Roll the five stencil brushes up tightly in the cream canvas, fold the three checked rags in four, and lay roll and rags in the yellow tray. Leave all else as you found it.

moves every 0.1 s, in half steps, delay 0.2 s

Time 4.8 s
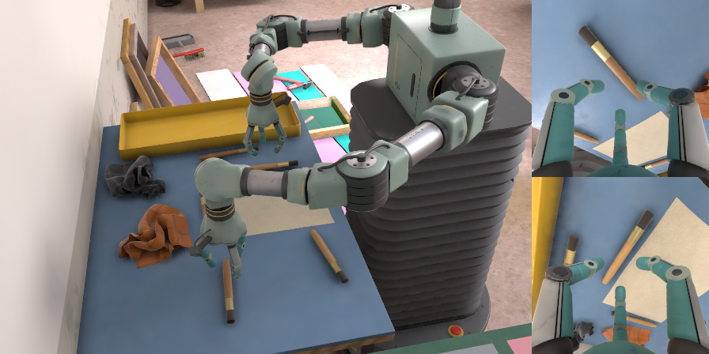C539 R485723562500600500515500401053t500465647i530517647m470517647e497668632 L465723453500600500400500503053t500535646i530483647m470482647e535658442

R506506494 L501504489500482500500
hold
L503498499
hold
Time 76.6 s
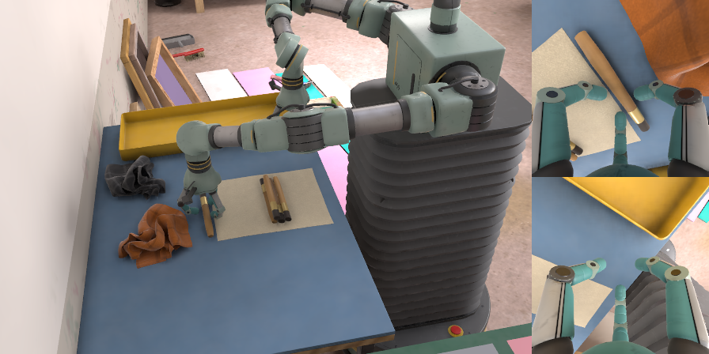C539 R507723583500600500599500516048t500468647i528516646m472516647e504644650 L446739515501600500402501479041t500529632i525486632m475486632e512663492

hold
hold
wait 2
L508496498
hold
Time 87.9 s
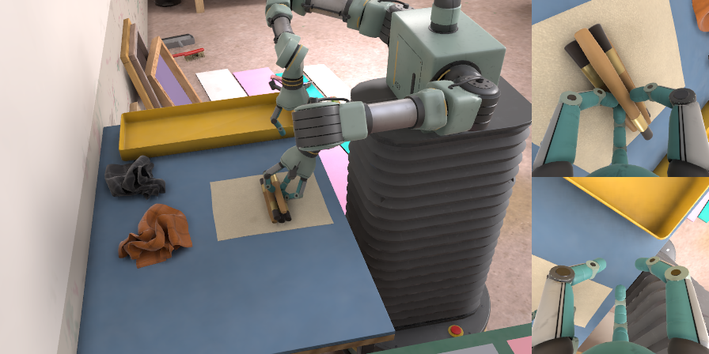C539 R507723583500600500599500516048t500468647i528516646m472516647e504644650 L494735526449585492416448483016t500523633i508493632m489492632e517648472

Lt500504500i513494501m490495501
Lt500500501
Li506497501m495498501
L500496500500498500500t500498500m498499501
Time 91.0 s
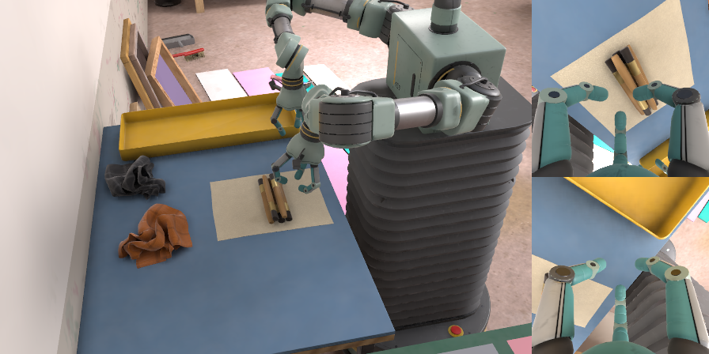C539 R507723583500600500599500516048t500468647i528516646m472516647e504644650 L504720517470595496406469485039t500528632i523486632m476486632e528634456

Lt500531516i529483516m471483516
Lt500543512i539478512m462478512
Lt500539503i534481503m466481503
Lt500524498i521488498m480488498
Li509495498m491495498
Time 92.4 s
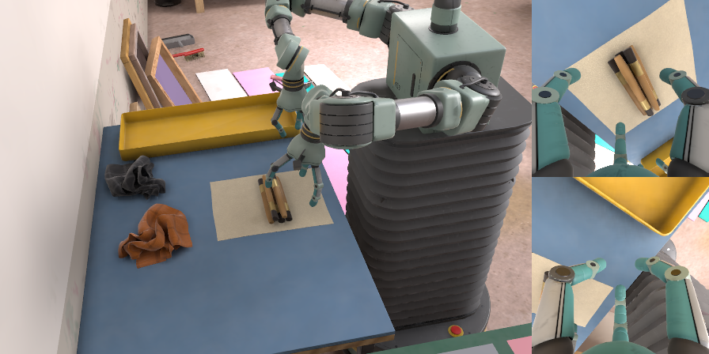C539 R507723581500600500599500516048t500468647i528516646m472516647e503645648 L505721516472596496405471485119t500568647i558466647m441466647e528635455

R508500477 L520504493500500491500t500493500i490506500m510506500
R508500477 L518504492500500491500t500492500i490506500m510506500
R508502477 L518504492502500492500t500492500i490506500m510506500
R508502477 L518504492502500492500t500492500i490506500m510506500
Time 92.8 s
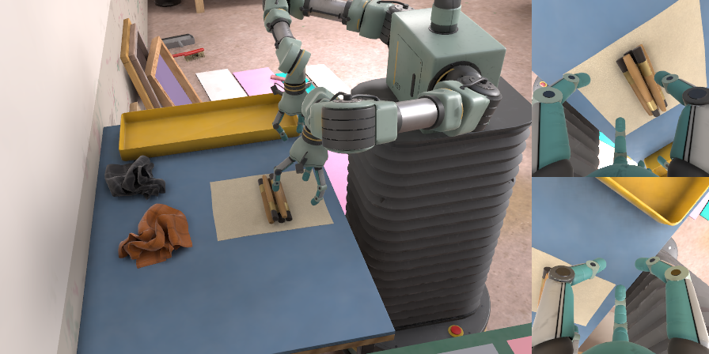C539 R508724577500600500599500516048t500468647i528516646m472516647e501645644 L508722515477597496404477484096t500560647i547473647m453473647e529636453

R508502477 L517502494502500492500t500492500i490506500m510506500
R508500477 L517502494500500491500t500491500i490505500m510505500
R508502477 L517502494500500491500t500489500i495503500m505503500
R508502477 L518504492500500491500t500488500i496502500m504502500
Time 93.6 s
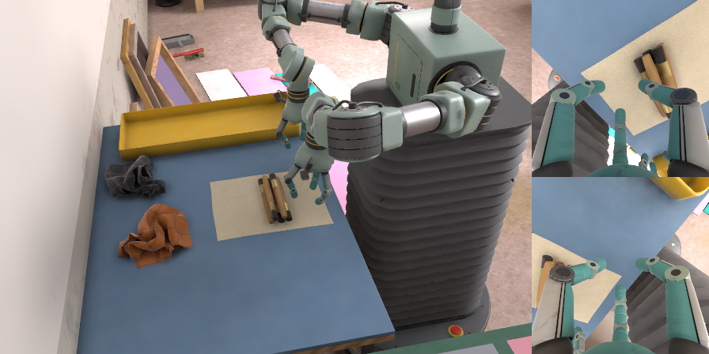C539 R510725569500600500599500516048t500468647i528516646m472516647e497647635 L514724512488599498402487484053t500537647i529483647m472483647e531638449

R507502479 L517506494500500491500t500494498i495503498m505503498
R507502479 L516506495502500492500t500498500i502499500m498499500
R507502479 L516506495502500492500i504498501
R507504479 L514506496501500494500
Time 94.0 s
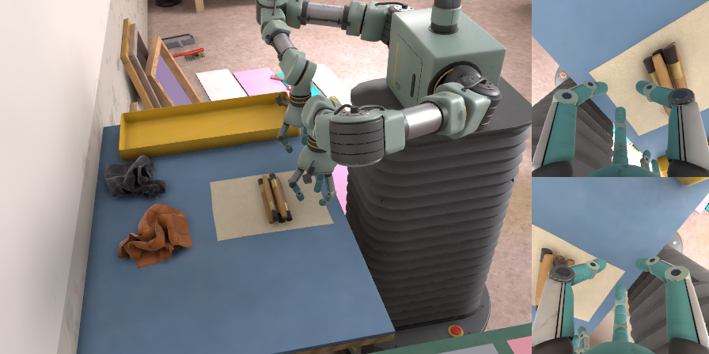C539 R511726564500600500599500516048t500468647i528516646m472516647e496648630 L517725510493600498402493484043t500533646i524486646m476486646e532639448

R509506480 L511506497501500494500
R507506479 L510506499500500496500
R507508479 L509508500
R507508479 L508508502499500497500
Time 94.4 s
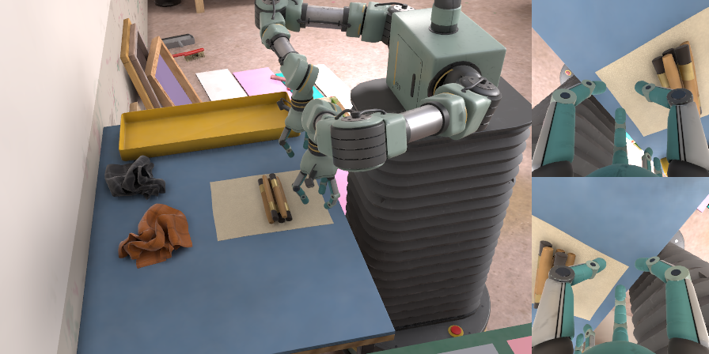C539 R512727561500600500599500516048t500468647i528516646m472516647e495649626 L519727510498600499401497484048t500532646i528484646m473484646e533640447

R508510482 L505510503
R506508481 L504510505501500498500
R505510482 L504510505
R506510481 L504510505
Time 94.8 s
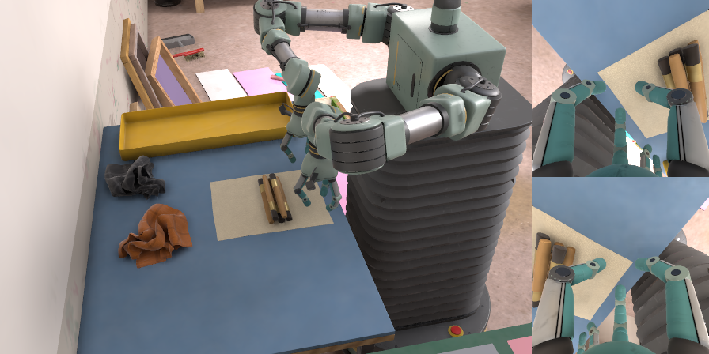C539 R513729557500600500599500516048t500468647i528516646m472516647e494651621 L521729510500600499401499484048t500532646i528484646m472484646e532642447

R508512482 L503510504
R507510483 L502510505
R505510482 L502510505
R504508484 L502510505
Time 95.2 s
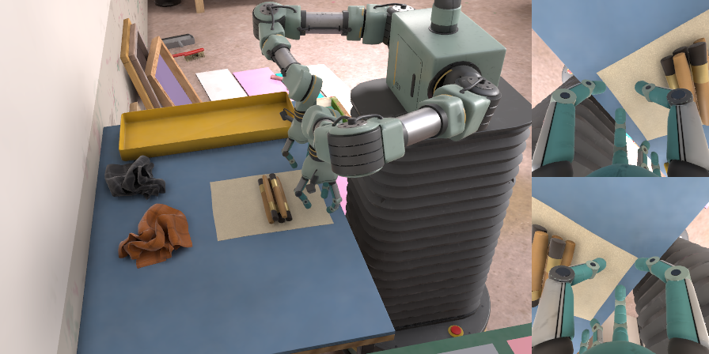C539 R514731553500600500599500516048t500468647i528516646m472516647e494653617 L521731510500600500401500484048t500532646i528484646m472484646e531644447

R505508487 L503508504
R506506489 L503506504
R504504493
hold
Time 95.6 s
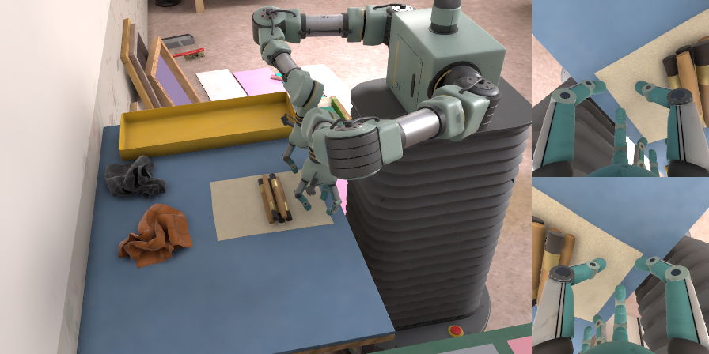C539 R515733550500600500599500516048t500468647i528516646m472516647e493655613 L521733511500600500401500484048t500532646i528484646m472484646e531645448

hold
R502498501
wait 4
R503498504 L503498504
hold
hold
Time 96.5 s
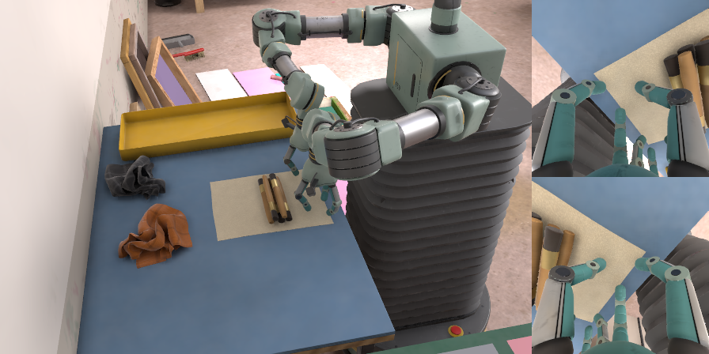C539 R515734549500600500599500516048t500468647i528516646m472516647e493655612 L521734511500600500401500484048t500532646i528484646m472484646e530646448

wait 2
R502500501 L502502501
R502506501 L502508501e496502507
R500512500e499508502 L502514501
R500514500498500499500e500510500 L501516503
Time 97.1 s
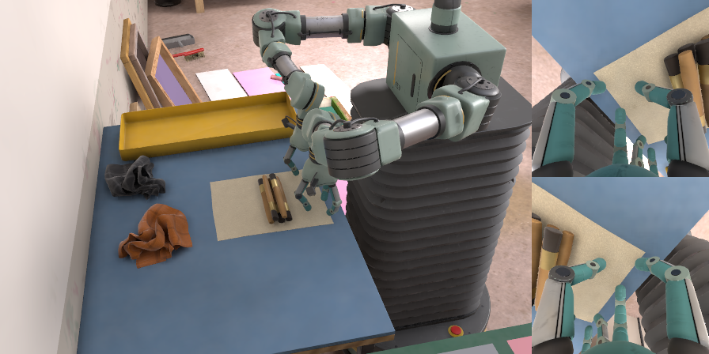C539 R515734549500600500599500516048t500468647i528516646m472516647e493656613 L521734511500600500401500484048t500532646i528484646m472484646e530646448

R500512500e500506500 L501512503
R502508501e500506500 L501508503
L502506501
R504502502
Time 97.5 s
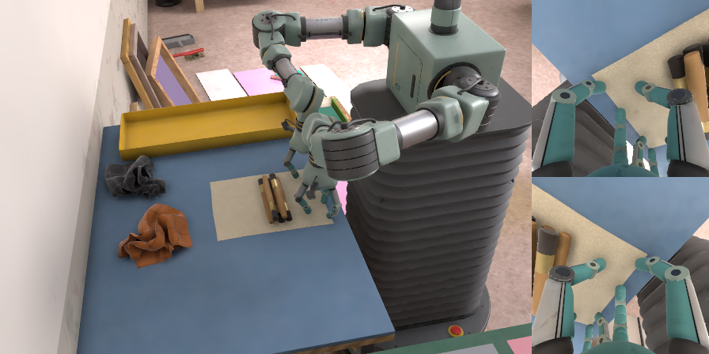C539 R515736549500600500599500516048t500468647i528516646m472516647e493657612 L521737511500600500401500484048t500532646i528484646m472484646e529647449

hold
hold
hold
R502498501
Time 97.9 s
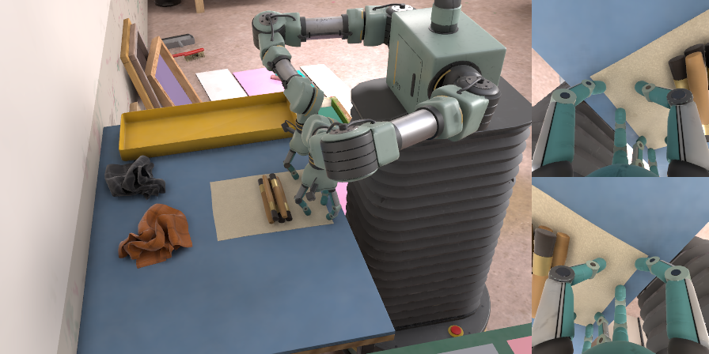C539 R515738549500600500599500516048t500468647i528516646m472516647e493657612 L521738511500600500401500484048t500532646i528484646m472484646e529648449

R502500501 L502500501
R502502501 L502502501
R502504501 L502504501
R502504501 L504504502
hold
L502504501m499499501
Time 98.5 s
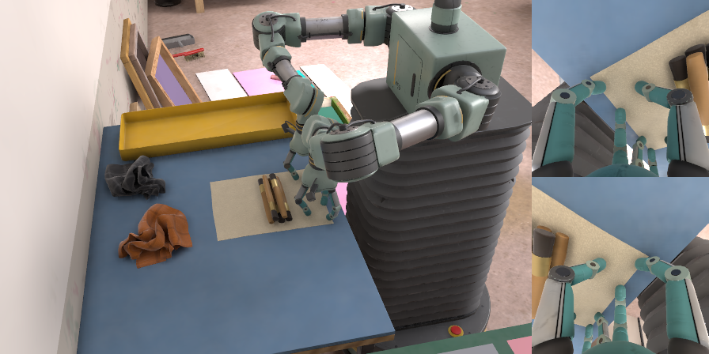C539 R515738549500600499599500516048t500468647i528516646m472516647e493658612 L521738511500600500401500484048t500532646i528484646m472484646e529648449

Rt500499500
Li500499501
Ri500500501
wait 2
Rt500505500i496498500m504498500 Lt500496500i496502500m503502500
R497502501 L500504500
R496502500t500505500i496498500 L497502501t500496500i496502500m504502500
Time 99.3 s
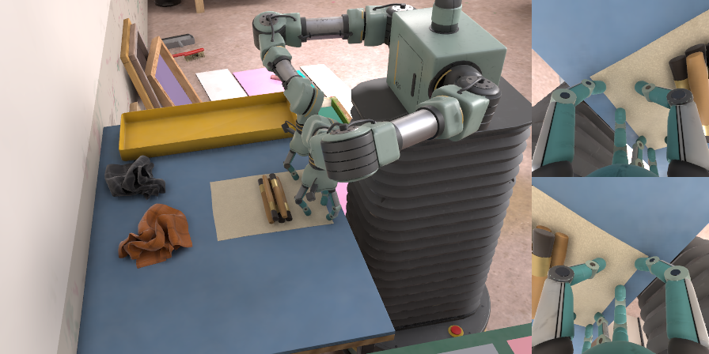C539 R515738549500600499599500516048t500468647i528516647m472516646e493658612 L521738511500600500401500484048t500532646i528484646m473484646e529648449

R493502501t500505500i496498500m504498500 L496502500t500496500i496502500
R495502502t500505500i496498500m504498500 L494502499t500496500m504502500
R495502502t500505500i496498500m504498500 L494502499t500496500i497502500
R494502503t500505500i497498500m505498500 L494504499t500496500i497502500m504502500
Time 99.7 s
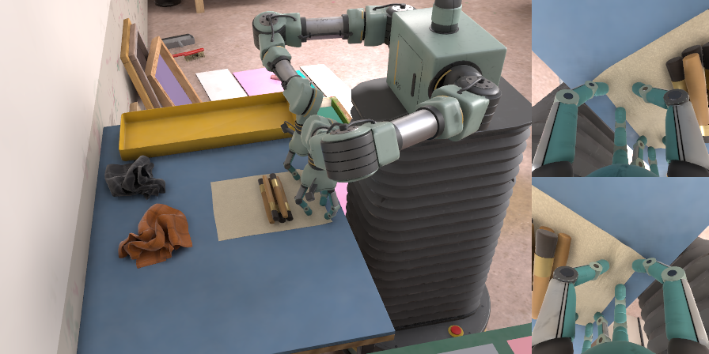C539 R514738549500600499599500516040t500474646i523514646m474515647e493658612 L520738511500600500401500484040t500527646i523486646m474485646e529648449

R492502502t500505500i497498500m505497500 Lt500496500i497502500m504502500
R492502502t500505500i497498500m501500500 L496502498t500496500i497502500m502501500
R492502502t500505500i497498500 L495502497t500496501i497502501m500501500
R494504503t500505500i496498500 L493502496t500496501i497502501
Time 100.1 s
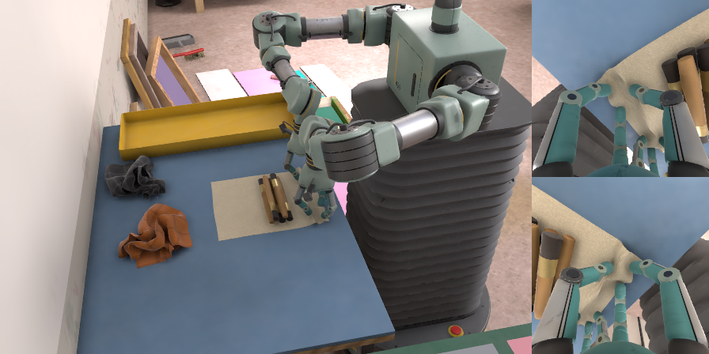C539 R513738548500600499599500516031t500480647i519512646m475514647e493658613 L519738511500600500401500484033t500522646i520488646m475486647e529648449

R494502503t500505500i496498500 L494504499t500495500i496502500
R495502502t500505500i496498500 L496504500t500495500i496503500m501500500
R495502502t500505500i497497500 L496504500t500495500i496502500
R495502502t500505500i497497500 L496502498t500495500i496502500m501500500
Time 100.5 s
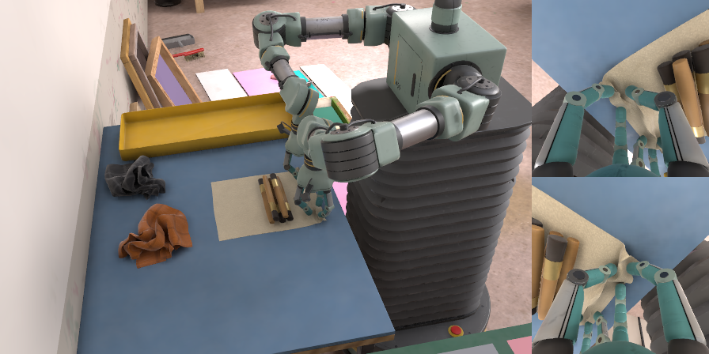C539 R512738548500600499599500516025t500486647i515509646m475515647e493658613 L518738511500600500401500484027t500516647i516491646m474486647e529648449

R495504502t500505500i496497500 L495502497t500495500i496502500
R495504502t500505500i496498500 L494502499t500495500i496502500
R494502503t500505500i496498500 L496504500t500495500i496503500
R495502502503500499500t500505500i496497500 L497504501t500495500i496503500m501500500
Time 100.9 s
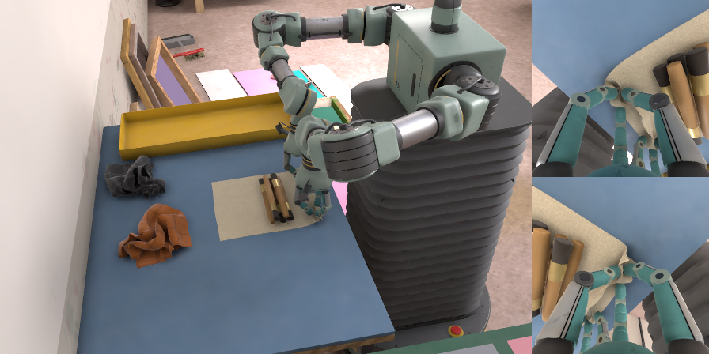C539 R511738548500600499599500516017t500493647i511506646m475515647e493658613 L517738511500600500401500484019t500510647i511493646m474485647e529648449

Rt500502499i498498499m502499499 Lt500495500i496503500
R499504502t500508496i490493495m510494497 L500504500t500495500i500501500
Rt500513492i483488489m517490493 L500504500t500496498i495504497m505503499
Rt500517490i479486486m519489491 L502504501t500490494i487509492m513508495
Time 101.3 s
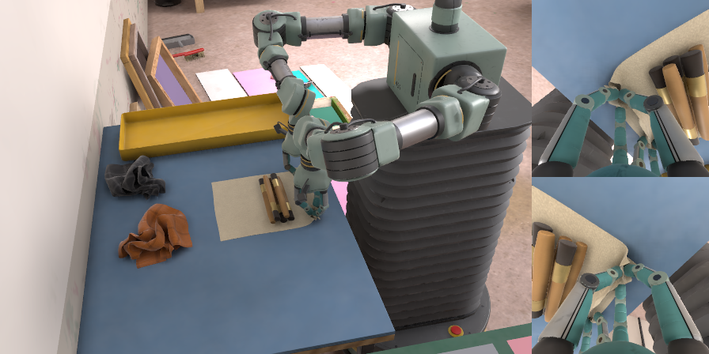C539 R510738548501600500599499516014t500496648i510508648m476514647e493657613 L516738511500600500401500484014t500505647i508494647m475485647e529648449

Lt500485491i481514487m519511492
Rm507496496 Lt500485491i480515486m516509492
Lt500487492
Li483515487m506503497
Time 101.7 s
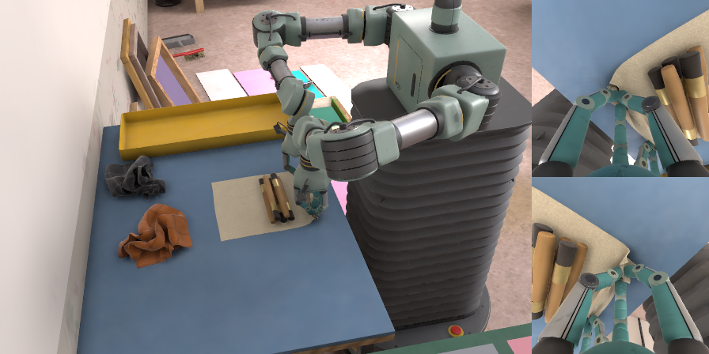C539 R509738548501600500599499516003t500497647i509508647m489507642e493657613 L515738511500600500401500484001t500501645i504494646m486492643e529648450

hold
Lt500486492
L502500501
R501500503 L502498501
R501496503 L502496501
R500494500 L502492501i482516486
R500490500 L501488503
R500486500 L499486502i482517486
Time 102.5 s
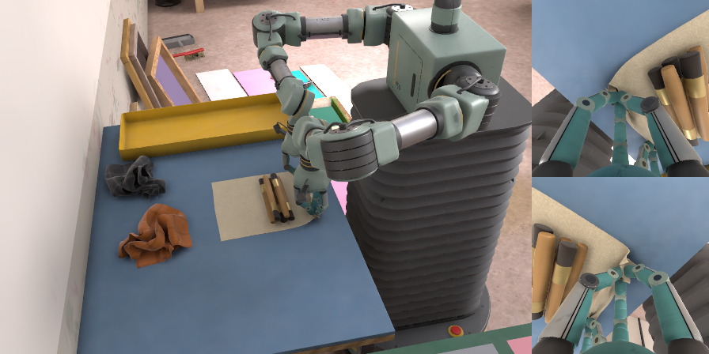C539 R509738548501600500599499516003t500497647i509508647m489507642e493657613 L515738511500600500401500484000t500501646i504491646m490494641e529648450

R500484500 L499484502
R500484500 L499484502
R500484500 L498484504m506504497
R498486499 L499486502
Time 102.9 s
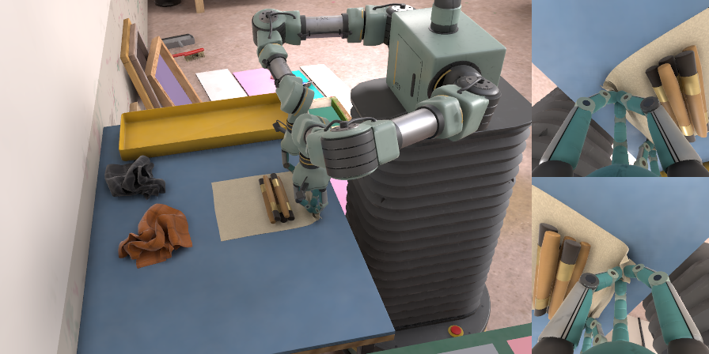C539 R509736548501600500599499516003t500497647i509508647m489507642e493656613 L515736511500600500401500484000t500501646i504491647m490494641e529647449

R500488500 L501490503t500486491
L502494501i482517486
Lt500488492
R502498501
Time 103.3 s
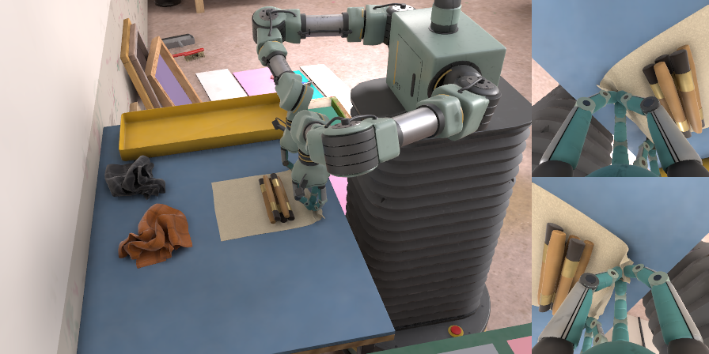C539 R508734548501600500599499516003t500497647i509508647m489507642e493654613 L515734511500600500401500484000t500501646i504491647m491495641e529645449

Lt500492494i487514490m501501499
R500496500 L499496502t500499498i495509496m493496503
R497492501501500498500 L497492501501500498500t500500499i497507498m492494504
R494488499500500496500 L493488501500500496500t500500499i497506498
R492486498500500496500 L491486500501500494500i496504497
R489484499501500494500 L488484500501500494500t500501500i500502500m500500502
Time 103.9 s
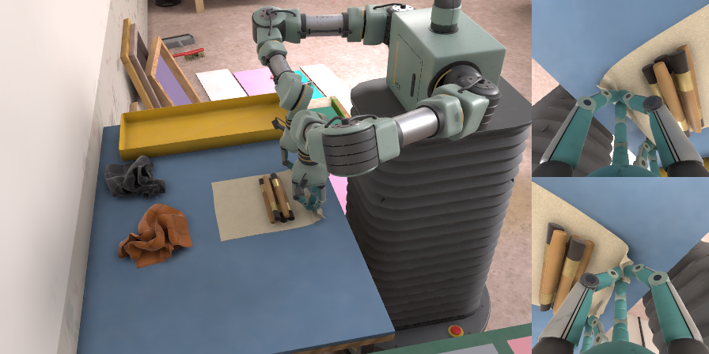C539 R508733547501600500599499516003t500497647i509508647m489507642e494654613 L514734511500600500401500484003t500504646i505494647m486492643e529645449

R489484499501500494500 L488482500502500492500
R487482499500500491500 L487482499502500492500m502502501
R485482499500500491500 L485482499501500489500m503502500
R485482499501500489500 L485484499501500489500m504503500
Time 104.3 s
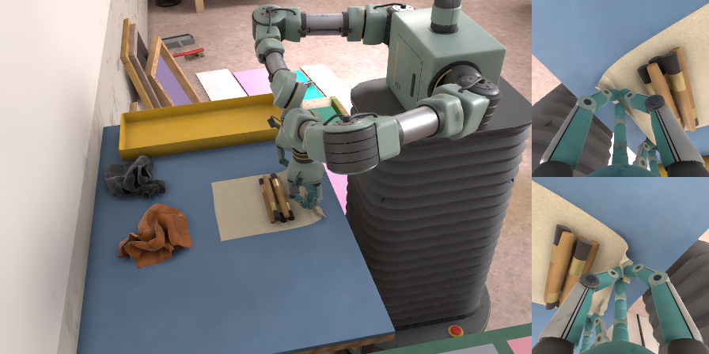C539 R507732547504600501599496516003t500497647i509508647m489507642e494653613 L512732511504600501401504484007t500506647i506494648m483489646e530644449

R483484498501500489500 L485484499501500489500i498502499m504502500
R483486498502500488500 L483484498501500489500m504502500
R483486498502500488500 L483486498502500488500t500501500m504502500
R483488498502500488500 L481488497502500488500m504503500
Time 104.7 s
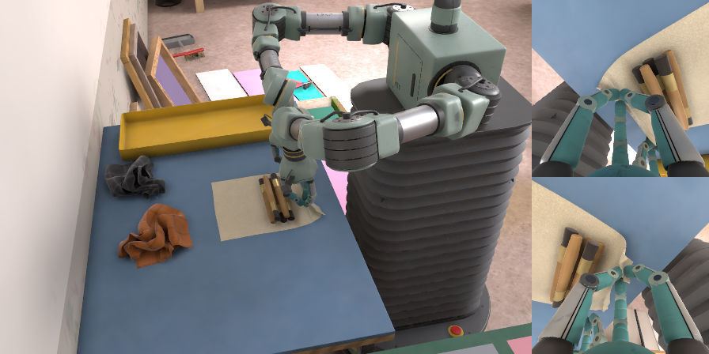C539 R504729547510599501598490516003t500497647i509508647m489507642e494652614 L510729510510599502402510484005t500507647i506495648m486492647e529642450

R483490498502500488500 L480490498502500488500m504503500
R480490498502500488500 L480490498502500488500m504503500
R480492498502500488500 L480490498502500488500m505503500
R480494498502500488500 L480492498502500488500t500498499i497502498m503501499
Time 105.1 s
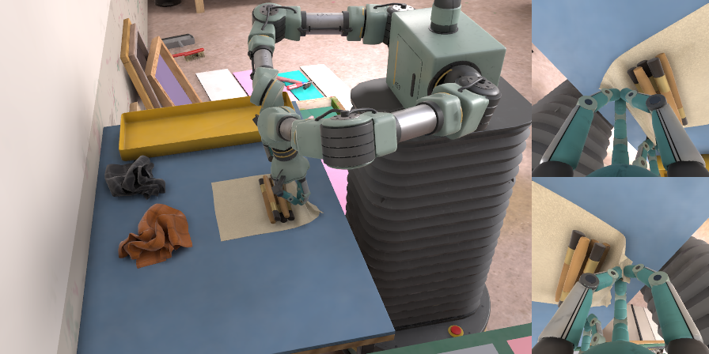C539 R500727546519598503597481516003t500497647i509508647m489507642e494651612 L506727510519598503403519484002t500508647i506495648m491495647e528642452

R480496498502500488500 L480494498502500488500t500492496i489507493m510505494
R483496498501500489500 L483496498501500489500t500495497i493504496m505502496
R485496499500500491500 L487496499500500491500t500496498m504502497
R489496499501500494500 L491498500501500494500
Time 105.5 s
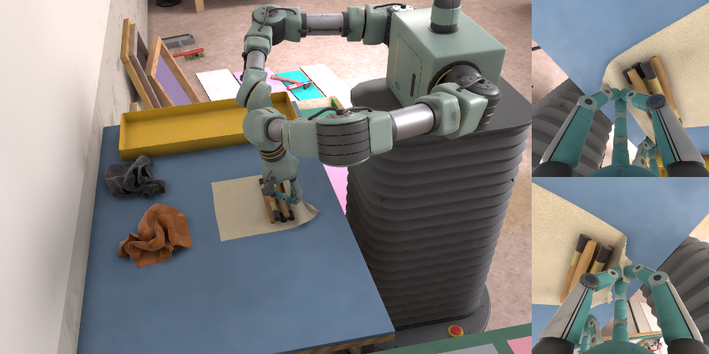C539 R496726545527596504595473515003t500497647i509508647m489507642e494652610 L502726509527596505405527484000t500508647i506496647m493497647e526643454

R493496501 L494498499501500494500
R497498501501500498500
hold
Li494503497
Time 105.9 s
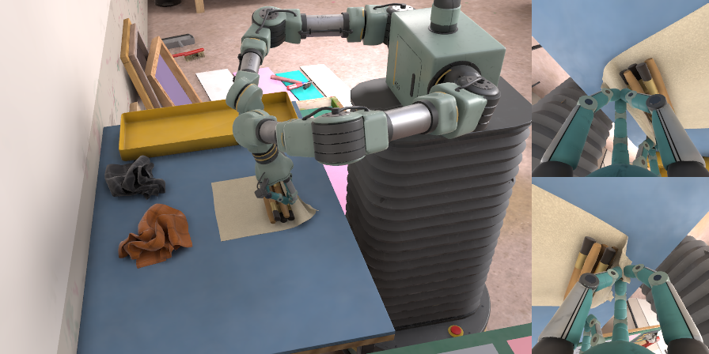C539 R494725545531595505594468515003t500497647i509508647m489507642e494652608 L500725509531595505406532485000t500508646i506496647m493496647e525644456

hold
hold
hold
Lt500497498
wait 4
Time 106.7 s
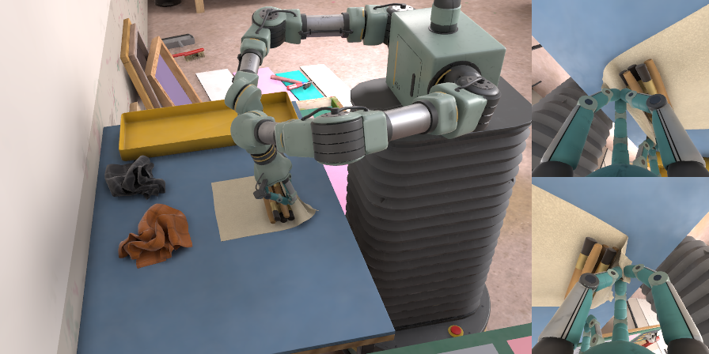C539 R494726545532595505593468515003t500497647i509508647m489507642e494652608 L500725509532594506407533485000t500508646i505496647m493496647e525644457

hold
L505498503498498504500t500498499i496502497m503501498
L509498505497494505500t500506500i504497499m496497499
L512498507493490508500t500517500i515491500m486492500
L517498507492486510500t500520500i520488500m483490500
L521498507493482512500t500516500i516491500
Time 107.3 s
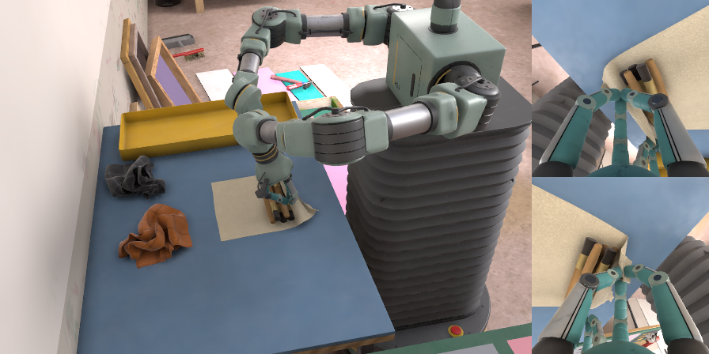C539 R494726545532595505593468515003t500497647i509508647m489507642e494652608 L500726509530595505406531482004t500511646i507495646m491495646e525644456

L523500508492480514500i509495500
L525500509492480514500t500503500
L524500511492480514500
L522500510494478515500t500499501i500501500
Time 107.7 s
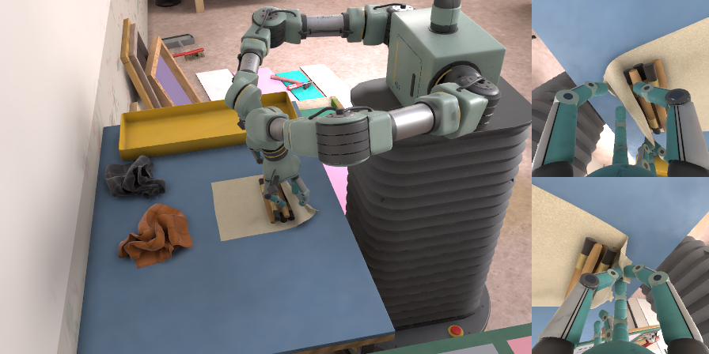C539 R494726545532595505593468515003t500497647i509508647m489507642e494652608 L503726510523597503407523471042t500530646i525485647m476486646e527643454

L522500510494478515500i500501500
L525500509494478515500t500499500
L525500509495478513500e503492499
L525500509497478514500e504494497
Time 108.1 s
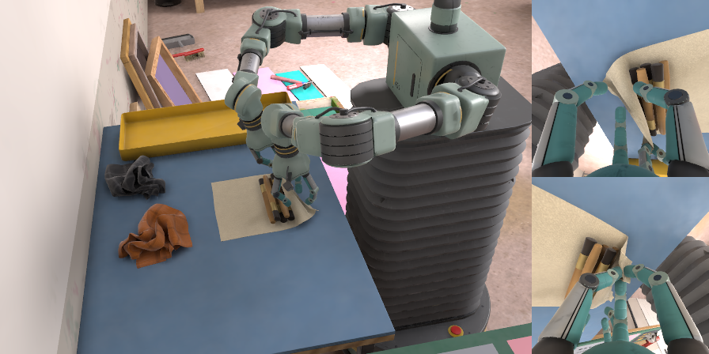C539 R494726545532595505593468515003t500497647i509508647m489507642e494652608 L507727511513599502410513458043t500529647i525485647m475486646e528642452

L523500508497480514500
L523508508497482514500
L518514508496484511500
L513522505498488508500
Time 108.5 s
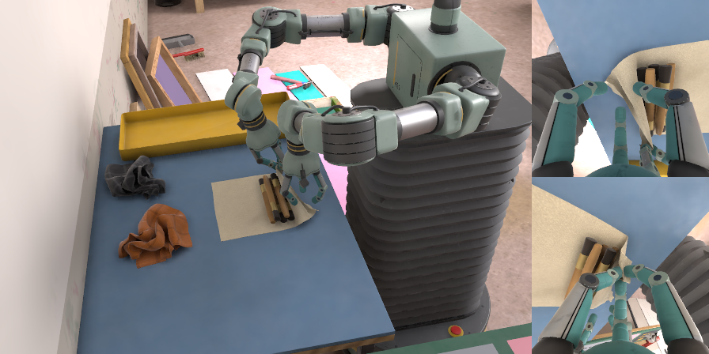C539 R494726545532595505593468515003t500497647i509508647m489507642e494652608 L511727513504600501416504446042t500529647i525485647m475486646e529640451

L507526504
L504530502
L504530502
L502526501
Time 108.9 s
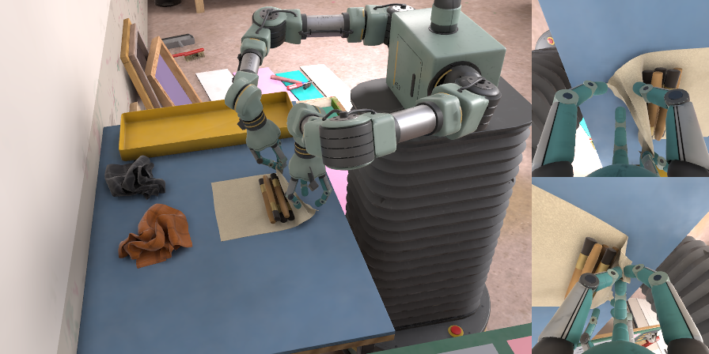C539 R494726545532595505593468515003t500497647i509508647m489507642e494652608 L512731513499600500419499441042t500529647i525485647m475486646e528643452

L502522501
L502516501
L502510501
L502504501
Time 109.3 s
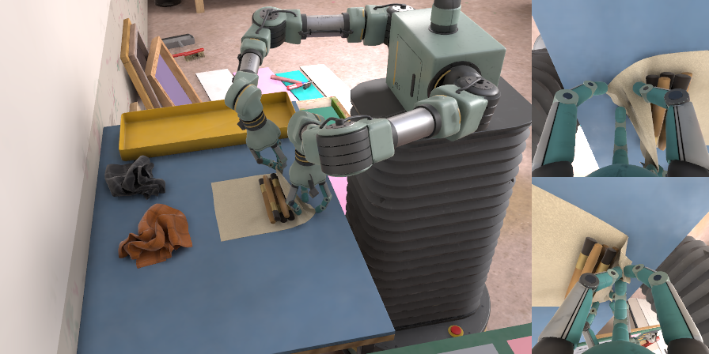C539 R494726545532595505593468515003t500497647i509508647m489507642e494652608 L512736513500600500419499441042t500529647i525485647m475486646e527647452

hold
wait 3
L502500501
L502502501
L502504501
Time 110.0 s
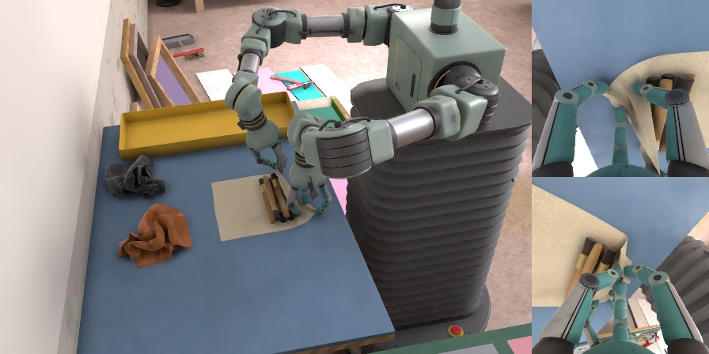C539 R494726545532595505593468515003t500497647i509508647m489507642e494652608 L512738513499600500419499441042t500529646i525485647m475486646e527648452

hold
Lm499499501
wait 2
Lt500495500i496502500m504502500
hold
Lt500495500i496502500
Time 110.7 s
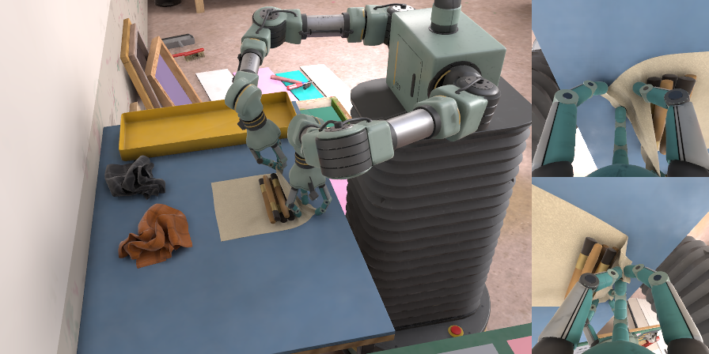C539 R494726545532595505593468515003t500497647i509508647m489507642e494652608 L512738513500600500419499441042t500529646i525485647m475486646e527649452

L502502501t500495500i496502500m504502500
Lt500496500i496502500
Lt500496500i496502500m503502500
Lt500496500i496502500m503502500
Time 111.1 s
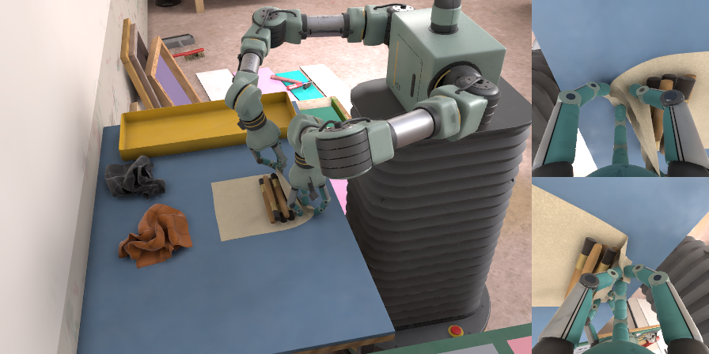C539 R494726545532595505593468515003t500497647i509508647m489507642e494652608 L512738513500600500419499441032t500523646i521487646m479488646e527649452

Lt500496500i496502500m503502500
Lt500496500i496502500m503502500
Lt500496500i496502500m503501500
Lt500496501i497502501m503501501
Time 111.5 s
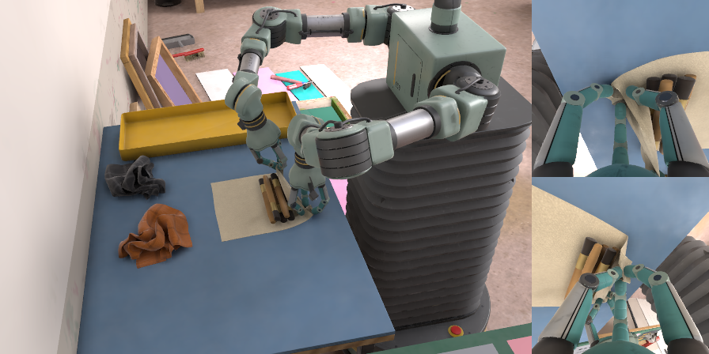C539 R494726545532595505593468515003t500497647i509508647m489507642e494652608 L512738513499600500419499441022t500517646i517490646m483490646e527649452

Lt500496501i497502501m503501501
Lt500496500i496503500m503502500
Lt500495500i495503500m504502500
R502496501 Lt500495500i495503500m505502500
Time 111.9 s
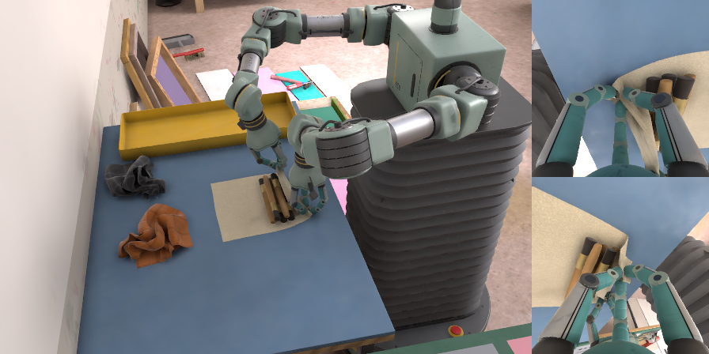C539 R494726545532595505593468515003t500497647i509508647m489507642e494652608 L512738513499600500419499441014t500512647i513492647m485492647e527648452

Lt500495500i495503500
L504502500t500495500i495503500m505502500
L504502500i494504499m506503499
Lt500498499i498502499m506503499
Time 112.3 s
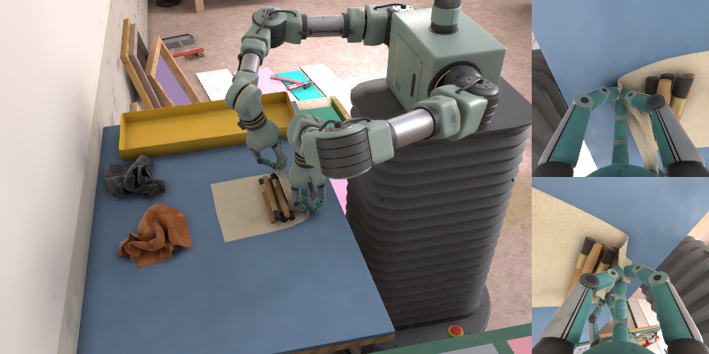C539 R494725545532595505593468515003t500497647i509508647m489507642e494652608 L512738514499600500419499441005t500507647i509494648m488494647e527648452

L504502500t500495498i496503498m504502498
Lt500489495i488507493m511506494
Lt500484491i481511488m518510489
Lt500480488i477514483m522512485
hold
Lt500481489i477515484
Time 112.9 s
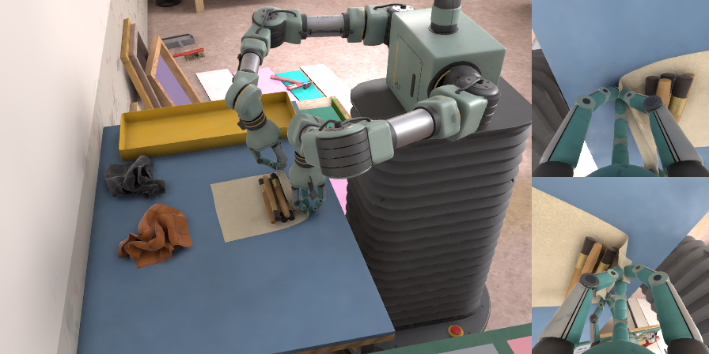C539 R494725545532595505593468515003t500497647i509508647m489507642e494652608 L512738514499600500419499441003t500506648i508494648m490495648e527648452

hold
L503504499
hold
L503502499
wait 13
L502498501
L500496500499502497500
L499492497500504496500
L497488496501506494500
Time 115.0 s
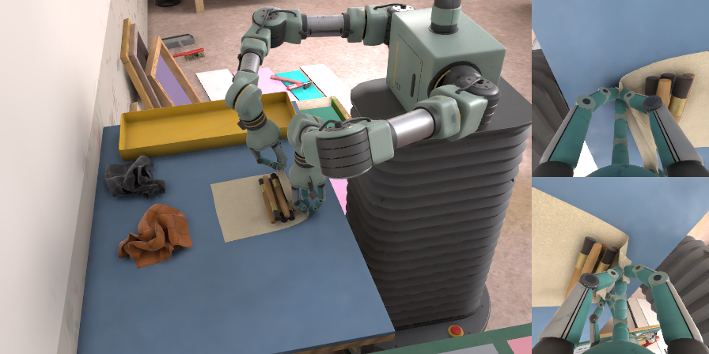C539 R494725545532595505593468515003t500497647i509508647m489507642e494652608 L512738513499600500419499441002t500506648i508494648m490495647e527648452

L496482495502506492500
L493480496502506492500
L490480497500508491500
L490480497501508489500
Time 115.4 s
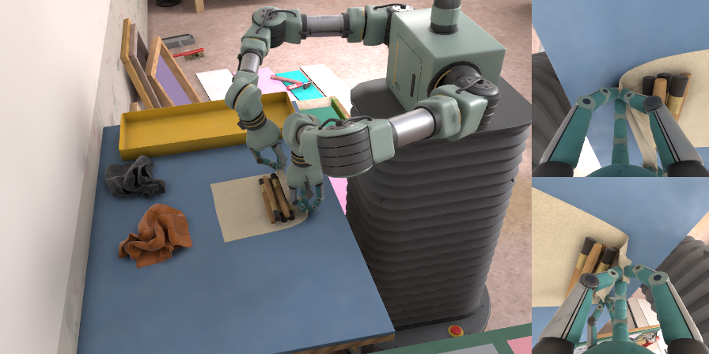C539 R494725545532595505593468515003t500497647i509508647m489507642e494652608 L511736513504600500417503444002t500506648i508494648m490495647e527647452

L489480496501510489500
L489482496504510489500
L487482495504510489500
L487484495504510489500
